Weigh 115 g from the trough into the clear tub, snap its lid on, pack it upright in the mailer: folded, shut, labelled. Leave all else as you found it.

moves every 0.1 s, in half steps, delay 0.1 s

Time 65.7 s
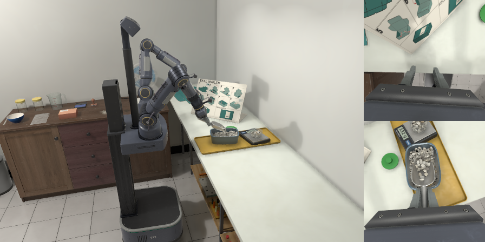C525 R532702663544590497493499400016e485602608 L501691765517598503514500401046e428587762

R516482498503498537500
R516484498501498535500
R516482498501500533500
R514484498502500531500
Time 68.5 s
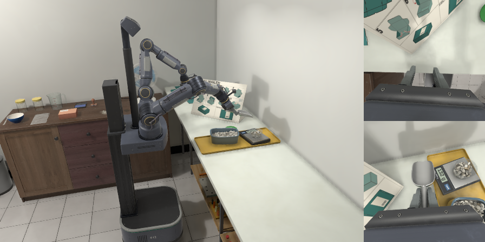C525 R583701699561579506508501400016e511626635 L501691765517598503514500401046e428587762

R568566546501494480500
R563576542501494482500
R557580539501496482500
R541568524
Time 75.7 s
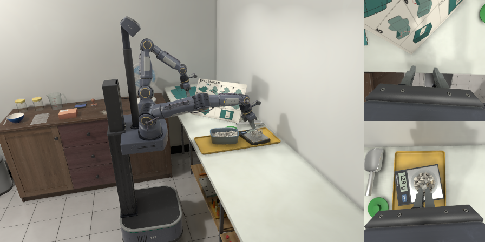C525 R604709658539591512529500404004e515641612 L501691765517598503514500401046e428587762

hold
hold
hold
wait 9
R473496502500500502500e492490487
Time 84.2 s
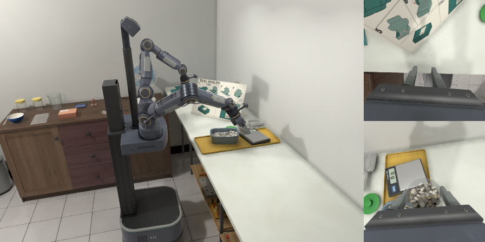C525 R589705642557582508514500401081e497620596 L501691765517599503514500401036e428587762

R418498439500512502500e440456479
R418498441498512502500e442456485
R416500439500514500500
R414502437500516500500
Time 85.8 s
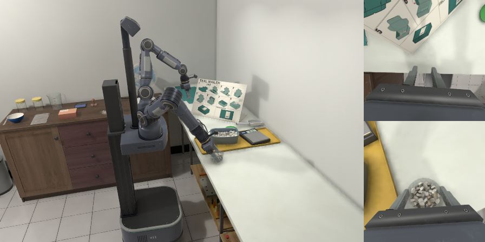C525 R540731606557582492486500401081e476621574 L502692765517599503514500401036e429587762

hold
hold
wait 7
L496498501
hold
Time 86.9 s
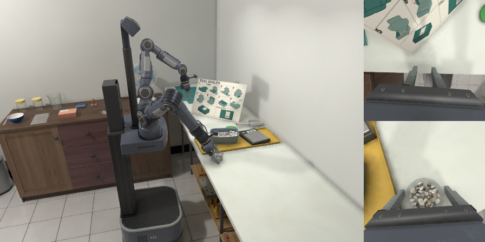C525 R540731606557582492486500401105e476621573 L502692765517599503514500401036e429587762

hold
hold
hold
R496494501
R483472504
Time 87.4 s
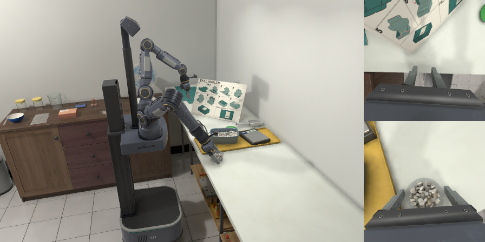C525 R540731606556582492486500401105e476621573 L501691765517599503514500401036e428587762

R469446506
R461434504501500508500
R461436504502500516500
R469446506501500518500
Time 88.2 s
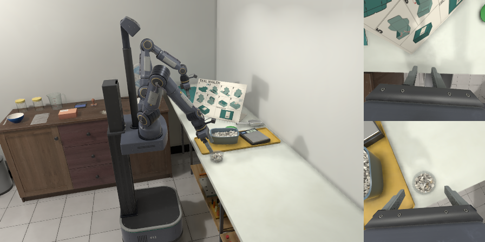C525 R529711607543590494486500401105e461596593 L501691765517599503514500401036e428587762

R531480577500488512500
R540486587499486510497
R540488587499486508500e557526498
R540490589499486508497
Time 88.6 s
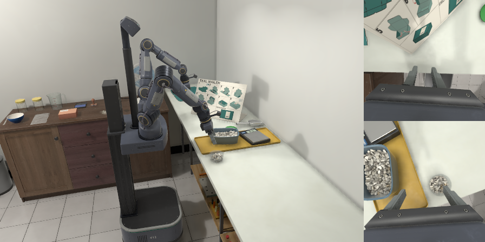C525 R535707621536593496493499400099e466598594 L501691765517599503514500401036e428587762

R543492593499486508500
R545496595499486508497
R544498597501484508500
R545500595501484508497
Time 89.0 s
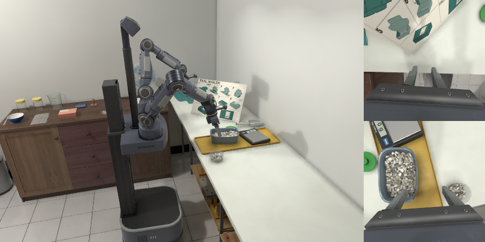C525 R546706643530595499505498400093e481604597 L501691765517599503514500401036e428587762

R544500589499486508500e571546537
R543500591499486508497
R543500591499486508500
R545498595499484508497
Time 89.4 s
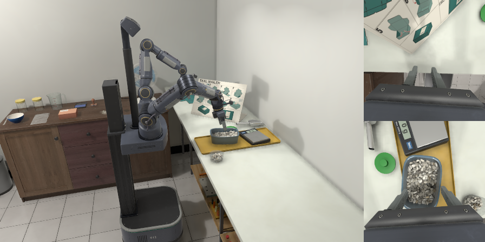C525 R554706660524597501514498401087e496613605 L501691765517599503514500401036e428587762

R543502593499486508500
R541508591501486508497
R542516587501486508500e550562572
R540522583499486506497e546566575
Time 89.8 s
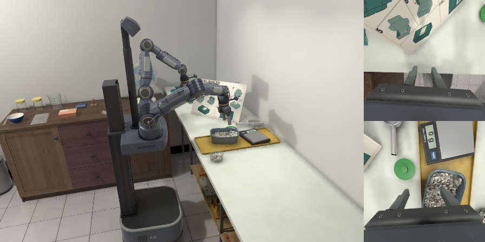C525 R565708682516599503526499403081e508623619 L501691765517599503514500401036e428587762

R537528580499488506500
R537534580499488506497
R533532567499488506500
R519520537500494502497
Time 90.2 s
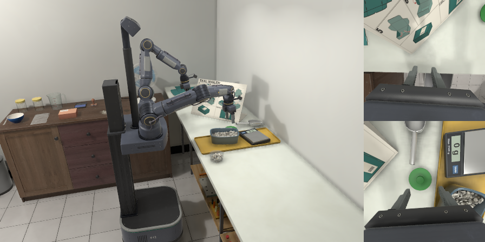C525 R573714699510599503535500406075e516637637 L501691765517599503514500401036e428587762

hold
R501496496502500498497
hold
R498498498500500500497
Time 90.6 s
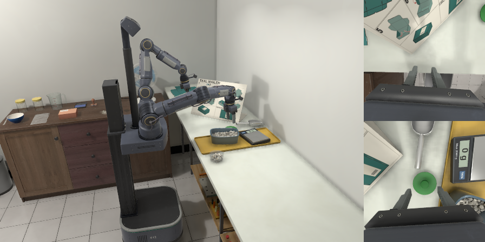C525 R575716702510599504537500407069e517642643 L501691765517599503514500401036e428587762

hold
R498498498500500500497
hold
R498498498500500500497
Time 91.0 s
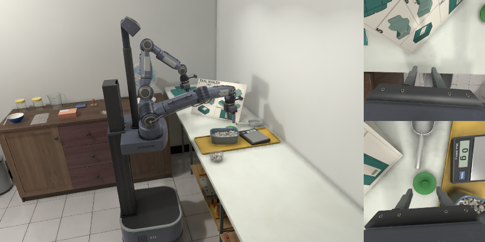C525 R575716702509599504537500407063e517642643 L501691765517599503514500401036e428587762

L499498496
R498498500500500500497
hold
R498498500500500498497
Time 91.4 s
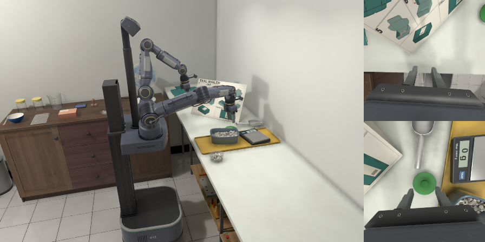C525 R575716702509600504537500407057e517642643 L501691765517599503514500401036e428587762

hold
R498498498500500500497
hold
R498500498500500500497
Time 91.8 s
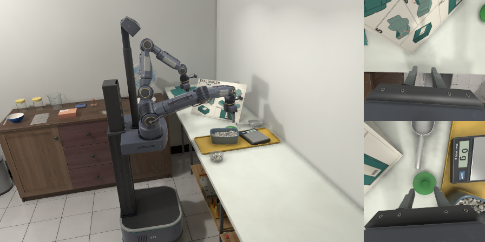C525 R575716702510599503537500407051e517642643 L501691765517599503514500401036e428587762

R498512498
R498536498
R498552498
R498552500
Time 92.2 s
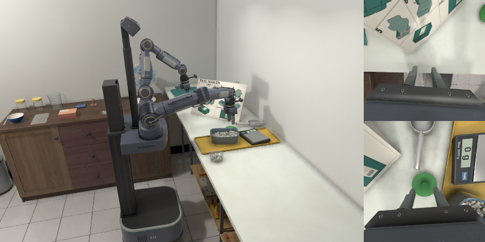C525 R575721702510599503537499407048e518643643 L501691765517599503514500401036e428587762

R498544500502500500497
R498536498
R498526498500500500497
hold
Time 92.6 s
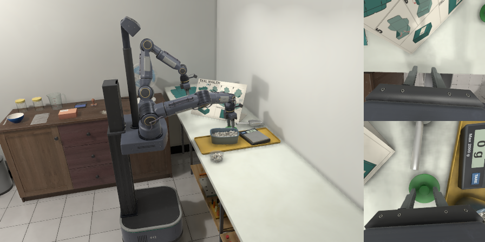C525 R575730702509599504537500407042e519648644 L501691765517599503514500401036e428587762

R498502500500500498497
hold
R498498498500500500497
hold
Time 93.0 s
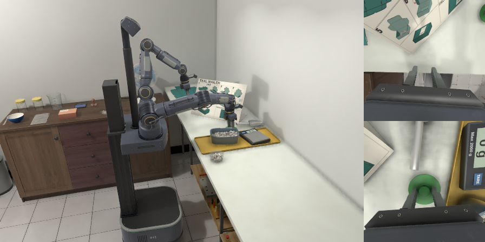C525 R575731702510599504537500407039e519649644 L501691765517599503514500401036e428587762

R498498500500500500497
hold
R498498500500500500497
hold
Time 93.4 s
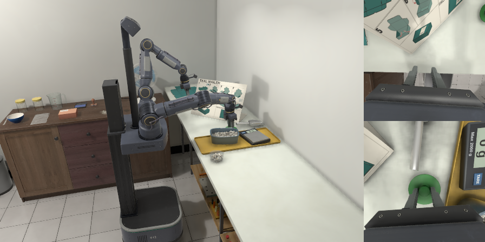C525 R575731702510599504537500407033e519649644 L501691765517599503514500401036e428587762

R498498500500500500497
hold
R498488498500500500497
R498472498
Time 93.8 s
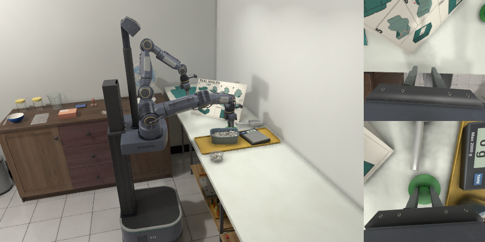C525 R575731702509599503537500407028e519649644 L501691765517599503514500401036e428587762

R498460498e497488492
R496456499
R492450483500502500500
R480438457500504500500
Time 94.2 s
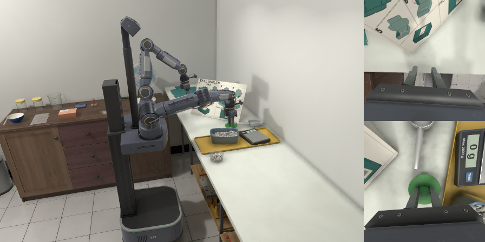C525 R575723702509599503537500407028e519646643 L501691765517599503514500401036e428587762

R473436433500506500500
R471444425502508500500
R467458422502508500500
R464470414500510500500
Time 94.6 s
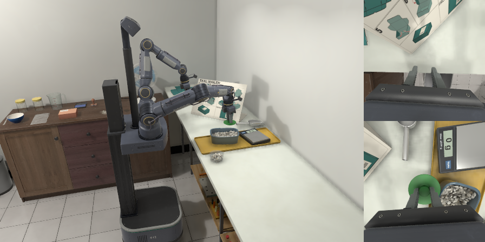C525 R569711689510599504532500405028e515634631 L501691765517599502514500401036e428587762

R461482407500510500500e467462420
R458490399500510502500e462468416
R458496401500510502500e459470423
R458498399500510500500e454468429
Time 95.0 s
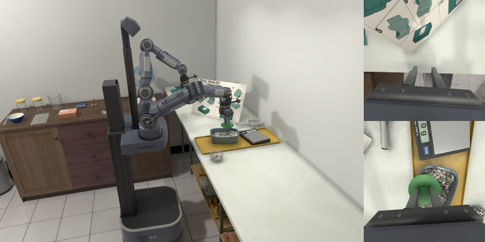C525 R561708669510599503526500403028e508625614 L501691765517599502514500401036e428587762

R460498401500510500500e451468434
R460498403500510500500e448470442
R458500403498510502500e445472445
R458500399498510502500e441474449
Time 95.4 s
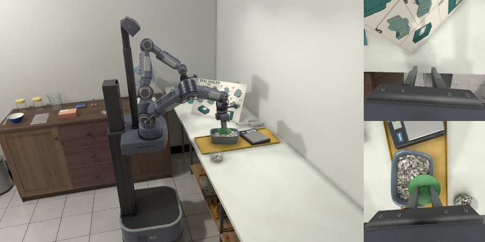C525 R554708651511599503519500402028e497617599 L501691765517599503514500401036e428587762

R458500399500510500500e438474453
R458504399500512500500e438476456
R459508405500510500500
R462512412500510500500
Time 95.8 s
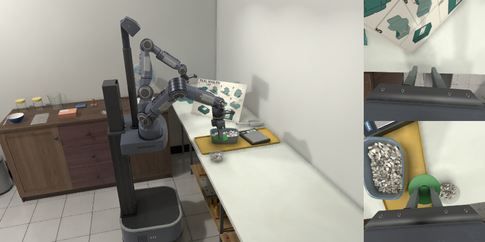C525 R546708630511599501511500401028e484612589 L501691764517599503514500401036e428587762

R463518410500510500500
R462522412500510502500
R468520429
R483508463498504500500
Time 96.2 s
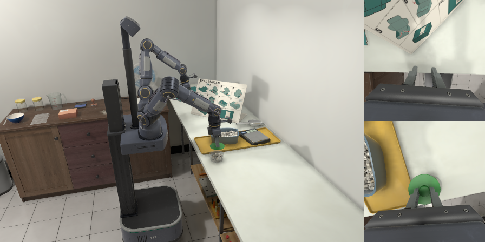C525 R538712611510599501504501400028e473609583 L501691765517599503514500401036e428587762

R495500493
hold
hold
hold
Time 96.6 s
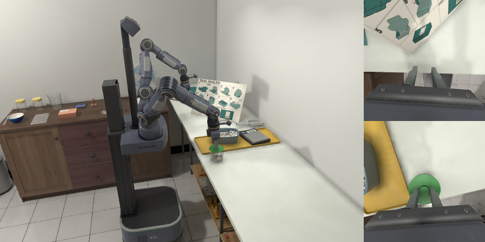C525 R536713606510599500502500400028e471608583 L501691765517599503514500401036e428587762

R500516500
R500532500
R500534500e518524486
R498524500e512520488
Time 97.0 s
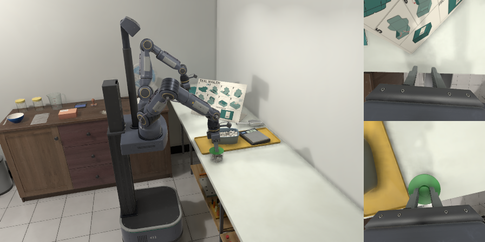C525 R536718606510599500503500400028e473610582 L501691764517599503514500401036e428587762

R498518500e509512493
R498516502
R500516502
R500516500
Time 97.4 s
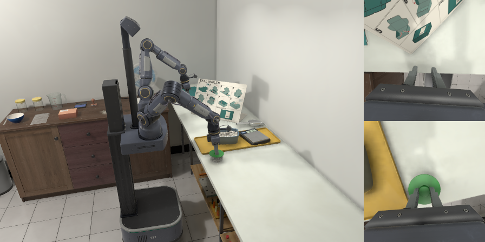C525 R536722606510599500502500400028e476613580 L501691764517599503514500401036e428587762

R498520500
R498528500
hold
R496524499
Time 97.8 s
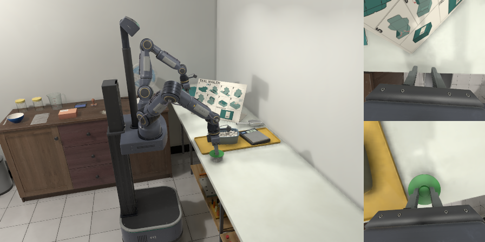C525 R537722606511599500502499400029e477614580 L501691765517598503514500401036e429587762

R496510499
R496494499
R496480499
R498470500
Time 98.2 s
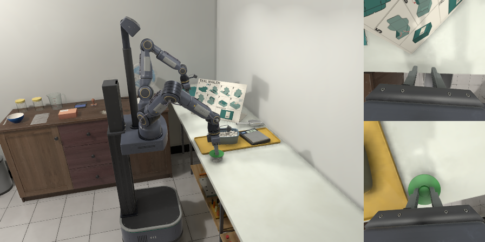C525 R536722606510599500503500400028e476613581 L501691764517599503514500401036e428587762

R498478500
R498490502
hold
hold
R498486500
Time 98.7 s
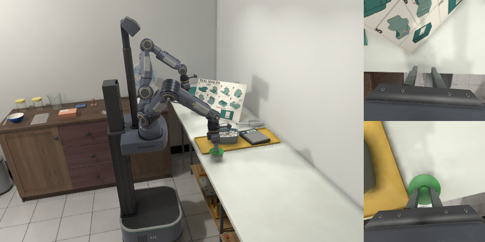C525 R536718606510599500502500400028e474611581 L501691764517599503514500401036e428587762

R498478500
R498474500
R498476502
R498484500
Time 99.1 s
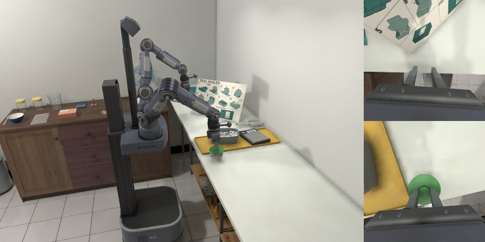C525 R536715606510599500502500400028e473610582 L501691764517599503514500401036e428587762

R498492500
hold
hold
R498520502 L499500496500514500540
